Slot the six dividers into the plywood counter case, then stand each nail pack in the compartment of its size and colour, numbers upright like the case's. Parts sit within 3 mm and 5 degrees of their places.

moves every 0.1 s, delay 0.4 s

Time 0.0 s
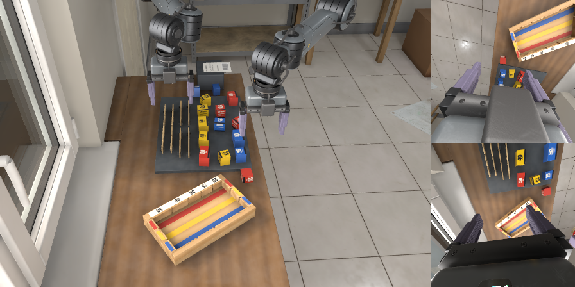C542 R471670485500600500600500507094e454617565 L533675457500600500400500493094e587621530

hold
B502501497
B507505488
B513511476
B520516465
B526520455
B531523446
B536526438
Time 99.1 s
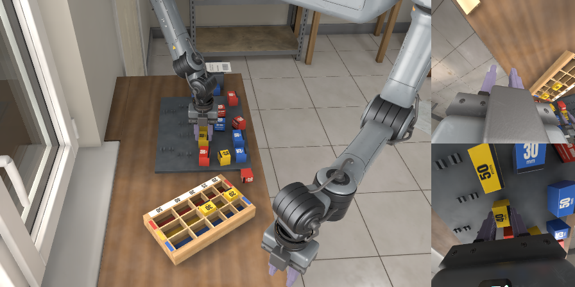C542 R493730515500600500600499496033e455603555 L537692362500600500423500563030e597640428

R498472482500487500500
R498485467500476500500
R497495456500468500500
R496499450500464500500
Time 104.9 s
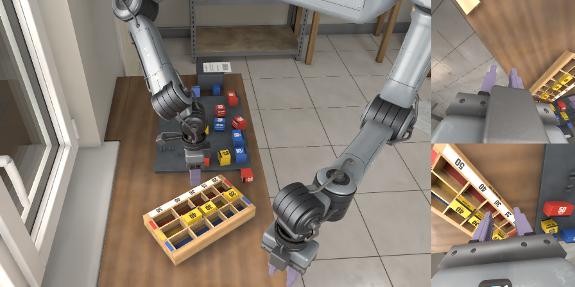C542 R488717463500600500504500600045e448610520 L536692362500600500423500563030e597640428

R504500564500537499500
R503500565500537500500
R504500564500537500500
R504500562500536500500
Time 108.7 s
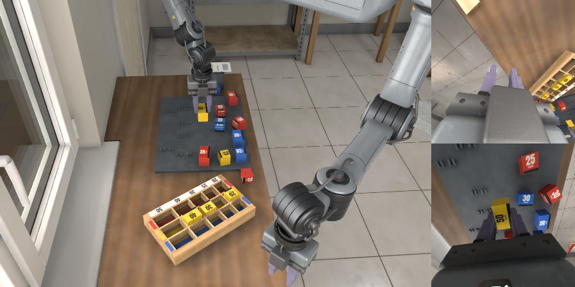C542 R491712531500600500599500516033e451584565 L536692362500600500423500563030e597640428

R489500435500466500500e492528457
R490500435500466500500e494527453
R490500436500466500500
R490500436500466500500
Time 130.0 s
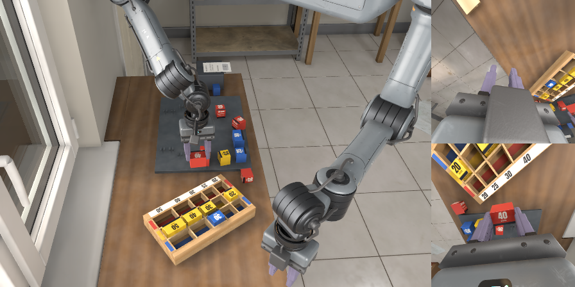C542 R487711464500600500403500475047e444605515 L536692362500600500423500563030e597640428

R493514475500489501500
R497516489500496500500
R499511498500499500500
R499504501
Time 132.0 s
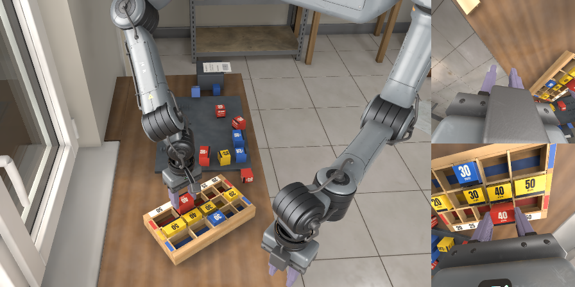C542 R480725438500600500420500441047e453609490 L537692362500600500423500563030e597640428

R500501500499500500505
hold
R500500500500500500500
hold
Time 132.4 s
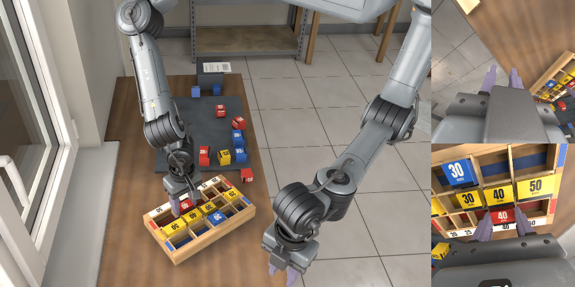C542 R480729438500600500420500440047e455611489 L536692362500600500423500563030e597640428

hold
hold
hold
hold
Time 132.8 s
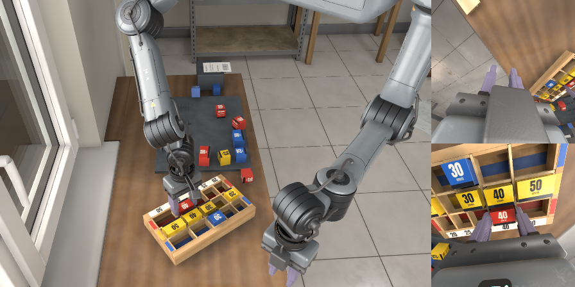C542 R480729438500600500420500440052e455611490 L536692362500600500423500563030e597640428

R500493500
R500485500
R500477501500501500500
R502473506500504500517
R509481517500513500500
R516492529500522500500
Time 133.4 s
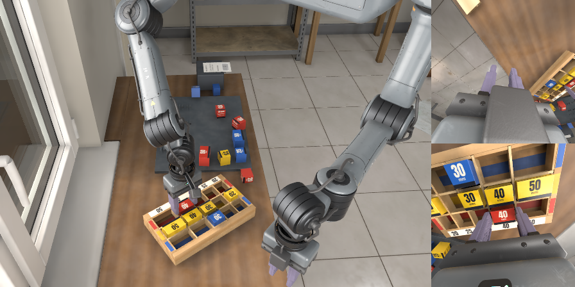C542 R480726438500600500420500440052e453610491 L537692362500600500423500563030e597640428

R523499541501530500500
R526501547500535500500
R527501549500537500500
R526500549500538499500
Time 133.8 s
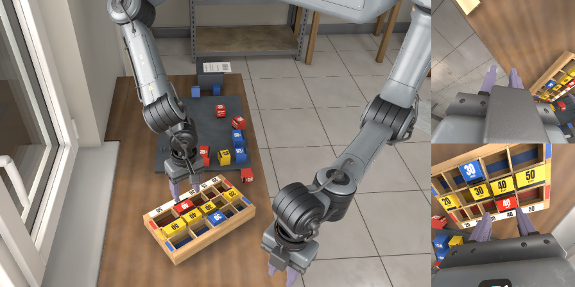C542 R484717445500600499410500457068e449608499 L536692362500600500423500563030e597640428

R526500548500538500500
R527501549500538500500
R528501549500537500500
R527500549500537500500
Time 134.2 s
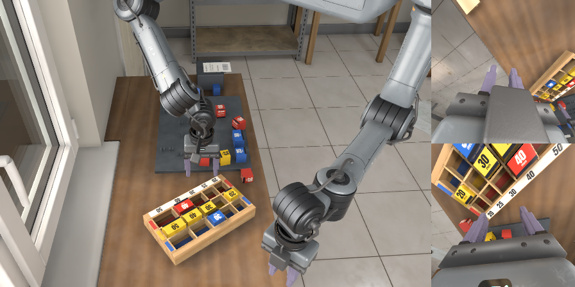C542 R495717466500600500401500512069e450612517 L536692362500600500423500563030e597640428

R526500548500537500500
R526500549500537500500
R526500549500537500500
R525501546499535500500
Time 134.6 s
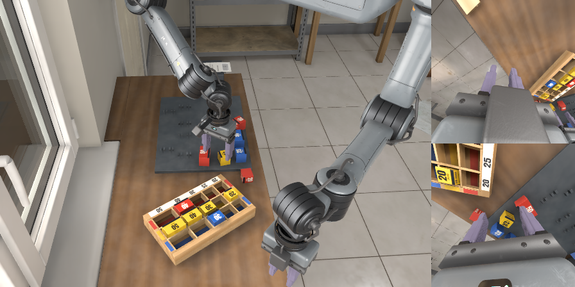C542 R507718488500600500423500564069e454613536 L536692362500600500423500563030e597640428

R521503537499529500500
R515506526500521500500
R508509513500512500500
R503510504
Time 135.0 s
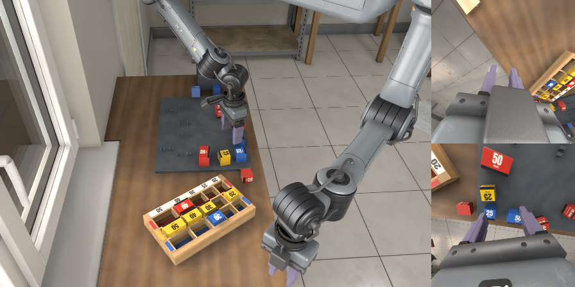C542 R519718509500600500470500595069e458610551 L536692362500600500423500563030e597640428

R500506501e500502496
hold
R499500499 L500500500
R500500500500500500500
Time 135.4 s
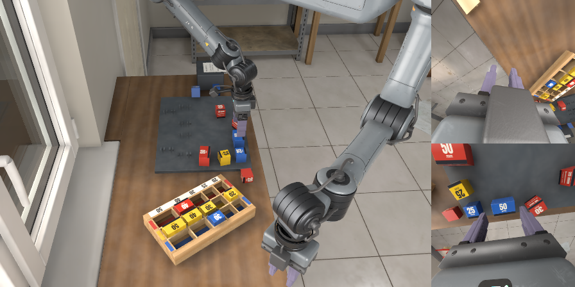C542 R523721517500600500490500600069e461612554 L537692362500600500423500563030e597640428

hold
R500500500
hold
hold
R500504500500501500500
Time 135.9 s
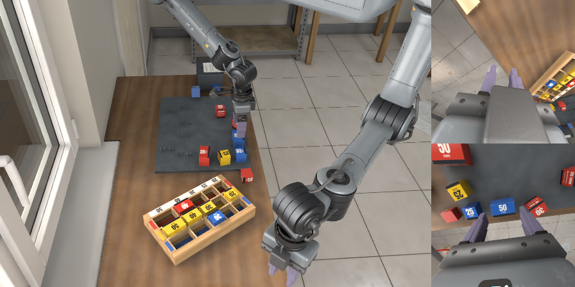C542 R523722517500600500490500600069e461612553 L537692362500600500423500563030e597640428

R500509500
R501516500
R500521500500501500497
R500516500
R500508500
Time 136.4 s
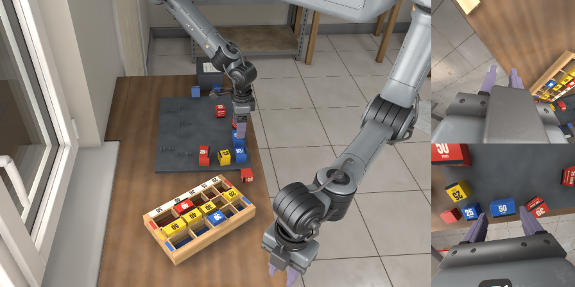C542 R523724517500600500491500600069e462613552 L537692362500600500423500563030e597640428

R499503500
R500501500
R500500500500500500497
hold
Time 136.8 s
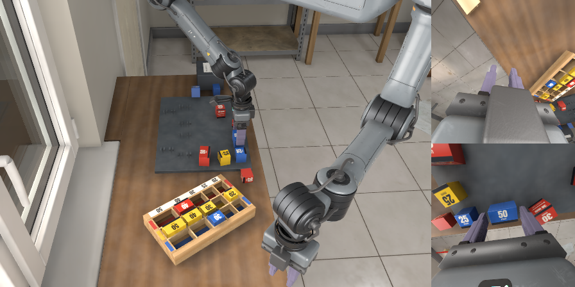C542 R523730517500600500492500600069e464616551 L537692362500600500423500563030e597640428

R500500500500500500497
hold
R500500500500500500497
hold
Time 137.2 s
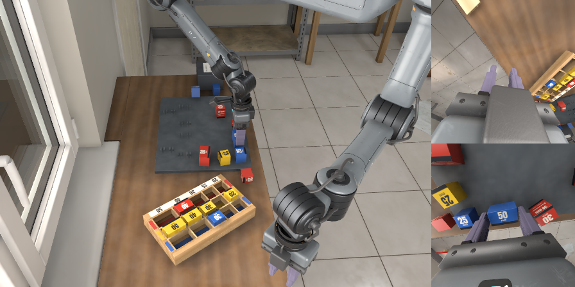C542 R523730517500600500492500600063e464616551 L537692362500600500423500563030e597640428

R500500500500500500497
hold
R500499500
R500493500
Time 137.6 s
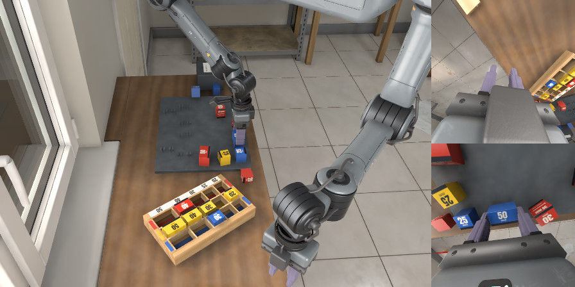C542 R523731517500600500492500600057e464616551 L537692362500600500423500563030e597640428

R500485500
R499472500
R499460498500498500500
R495462489500493500500
R491472478499488500500
R486485463499480500500e498500496
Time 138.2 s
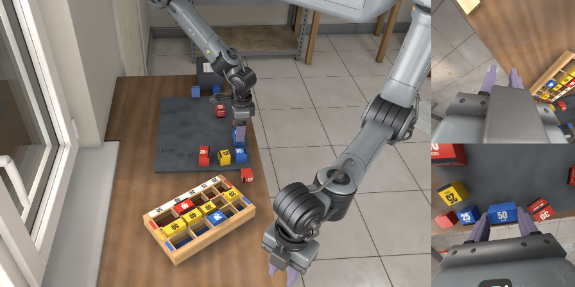C542 R523723517500600500492500600057e462612553 L537692362500600500423500563030e597640428

R482495452500473500500e505512490
R478500446501469500500e505521475
R475500441500466500500
R474500440500465500500
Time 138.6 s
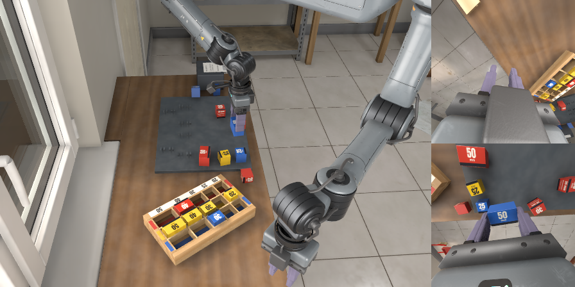C542 R519711507500600499473501596057e458608553 L536692362500600500423500563030e597640428

R475500440501465500500
R476500440501465500500
R476500440500465500500
R475500441500465500500
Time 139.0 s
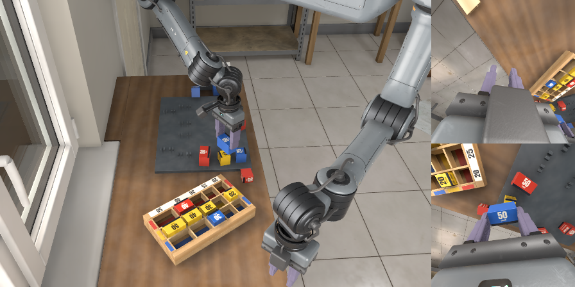C542 R509711482500600499429501571057e458617538 L536692362500600500423500563030e597640428

R475499441500466500500
R476499440500466500500
R476499439500465500500
R475499440500465501500
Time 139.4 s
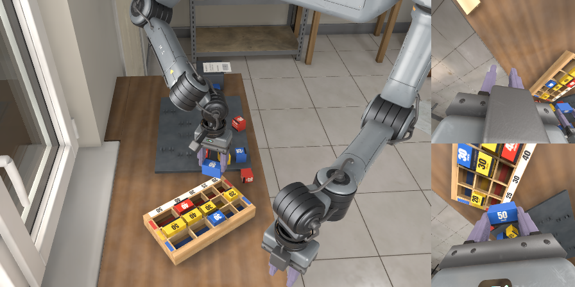C542 R498711455500600500403500524057e457619514 L537692362500600500423500563030e597640428

R476500442499466500500
R480505452499472500500
R485511464500479500500
R492515480500487500500
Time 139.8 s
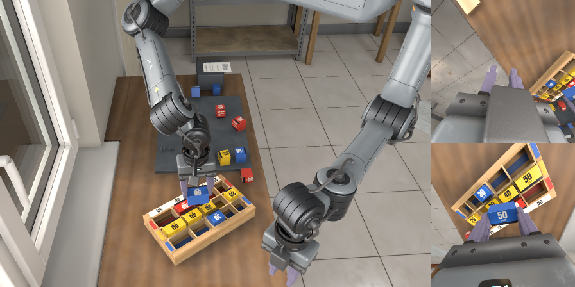C542 R487711428500600501404500471057e457614490 L537692362500600500423500563030e597640428

R497514492
R498509500
R499503501
hold
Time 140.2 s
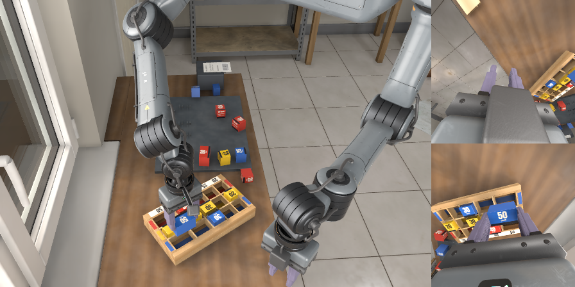C542 R481715412501600500419501441057e463610474 L537692362500600500423500563030e597640428

R500500500
hold
hold
hold
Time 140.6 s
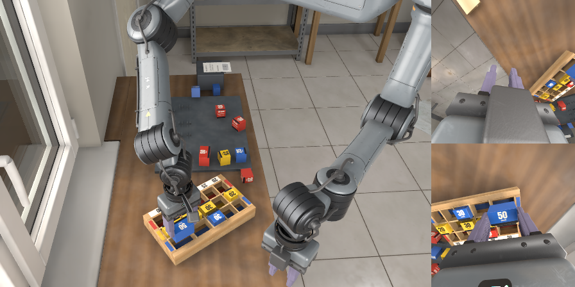C542 R480717411500600500419500441057e464611474 L537692362500600500423500563030e597640428

R500501500
R500504500500499501500
R501510500
R501516499500500500500
R500519500
R500519500
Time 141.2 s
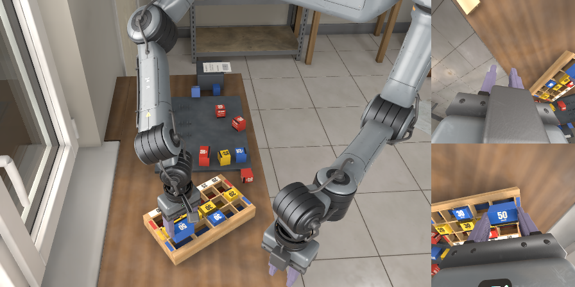C542 R480718411500600500420500441057e465611474 L536692362500600500423500563030e597640428

R500515500
R500509500
R500504500
R500501500500500500505
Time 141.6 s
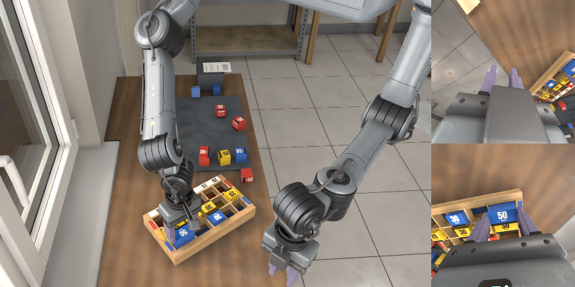C542 R480726411500600500420500441057e470614471 L537692362500600500423500563030e597640428

hold
R500500500
hold
hold
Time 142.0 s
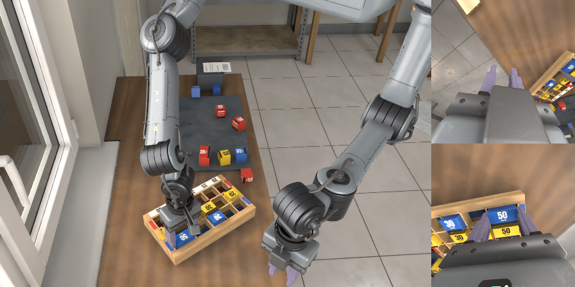C542 R480729411500600500420500441057e472614470 L537692362500600500423500563030e597640428

hold
hold
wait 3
R500493500
R500485500
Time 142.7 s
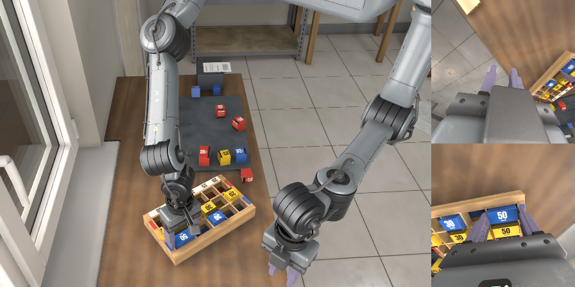C542 R480729411500600500420500441062e472614470 L537692362500600500423500563030e597640428

R499477502
R500472507499501500497
R500480522499502500500
R500493538498503500500
R501500553497505499500
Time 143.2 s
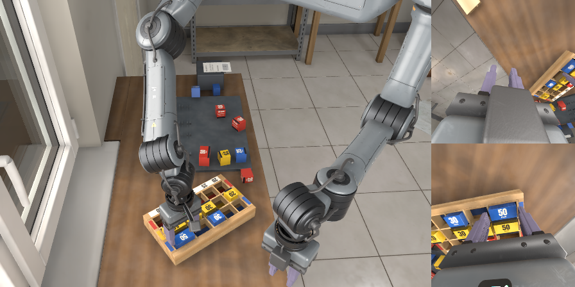C542 R481723412500600500420500441062e467612473 L537692362500600500423500563030e597640428

R502501561496506499497e475502564
R501501564496506499500e479498566
R502500564496505499497e483492564
R502500564496505499500
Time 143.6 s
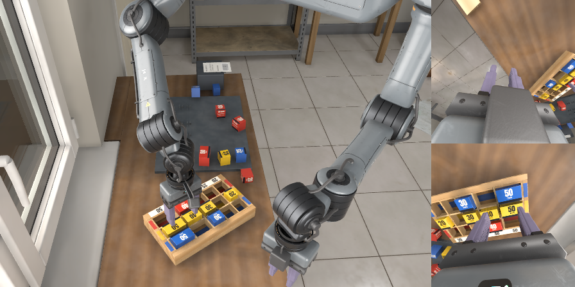C542 R481717427500600496417498445059e455612490 L537692362500600500423500563030e597640428

R502500564496505499497
R502500564496506499500
R501500564496506499497
R501501564496506499500
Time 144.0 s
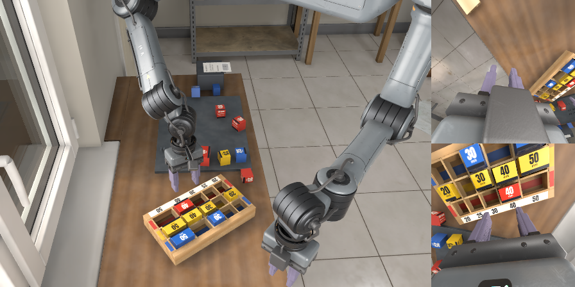C542 R481717455500600490412495452054e447609519 L537692362500600500423500563030e597640428

R501500564496506499497
R501500563496505499500
R501500563495505499500
R501500563495506499500
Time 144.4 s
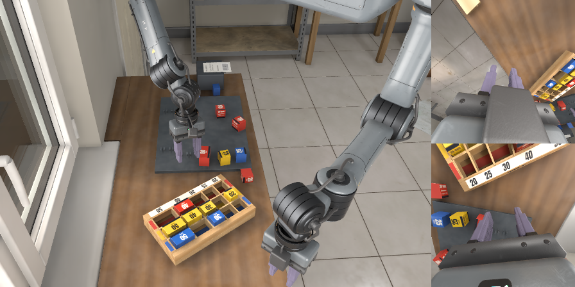C542 R482718484500599485408494461048e446599543 L536692362500600500423500563030e597640428

R501500564496506499500
R501500563496506499500
R501500563496506499500
R501500564496505499500
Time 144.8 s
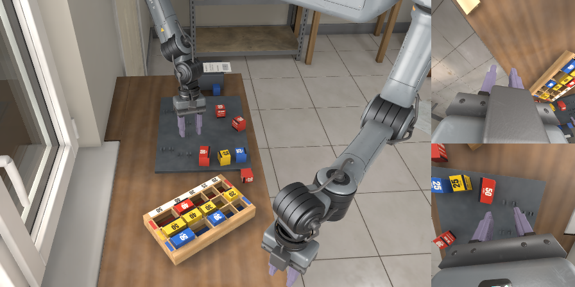C542 R482717513500598478405494469045e448587560 L537692362500600500423500563030e597640428

R501500563496505498500
R501500563496506498500
R501500564496506498500
R502500564496505498500
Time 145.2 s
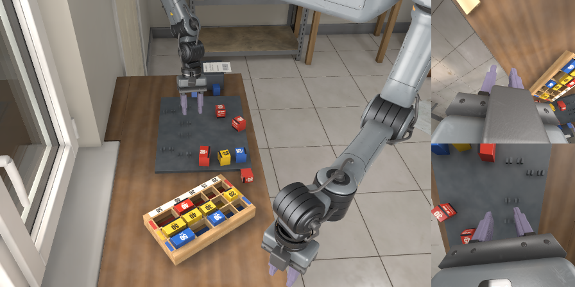C542 R483717541500596473403494478045e451582567 L537692362500600500423500563030e597640428

R502500563496505499500
R501501561496505499500
R501503556496505498500
R501510540498504499500
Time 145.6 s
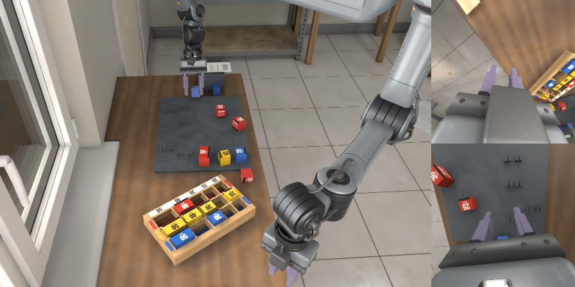C542 R483717570501594467401496486045e456585571 L537692362500600500423500563030e597640428

R500517524499502500500
R499516510
R499509503
R498504501
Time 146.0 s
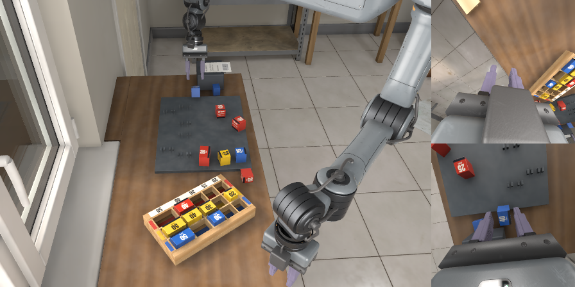C542 R484719593501592461400499493045e470596577 L537692362500600500423500563030e597640428

hold
hold
hold
hold
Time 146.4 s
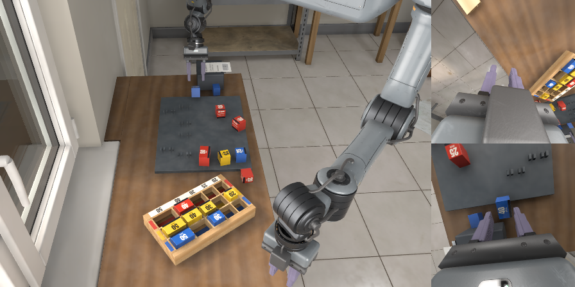C542 R484723596501592461400498494045e477601578 L536692362500600500423500563030e597640428

hold
R499504498500501501500
R499509497500502501500
R501516494
R501520492500500500497
R500515493
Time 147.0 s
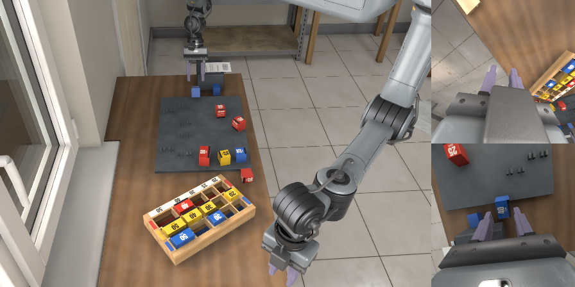C542 R484724596500592461400498494045e477602578 L537692362500600500423500563030e597640428

R500507496
R499502499
R499501500500500500497
hold
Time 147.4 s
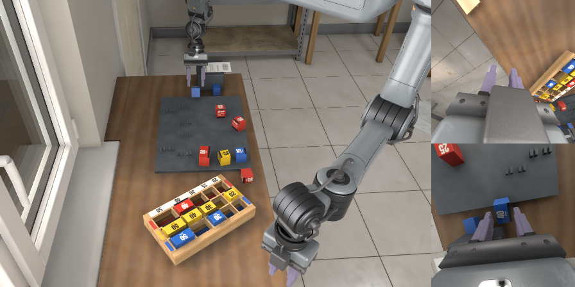C542 R484731593499592461400497496045e482607576 L537692362500600500423500563030e597640428

R500500500500500500497
hold
R500500501500500500497
hold
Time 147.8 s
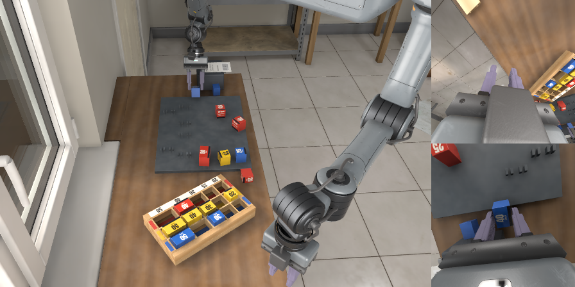C542 R484732593499592461400497496039e482608576 L536692362500600500423500563030e597640428

R501500500500500500497
hold
hold
R500494500
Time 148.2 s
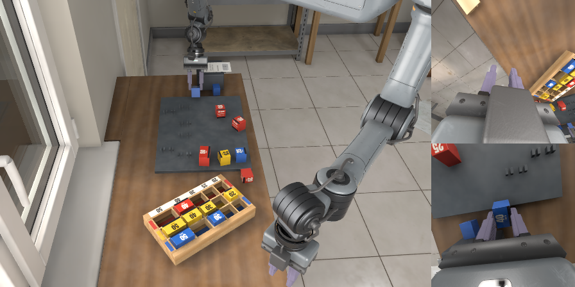C542 R484732593499592461400497496034e482608576 L536692362500600500423500563030e597640428

R500485500e481489499
R498470501e469476500
R498459499
R500459491501501500500
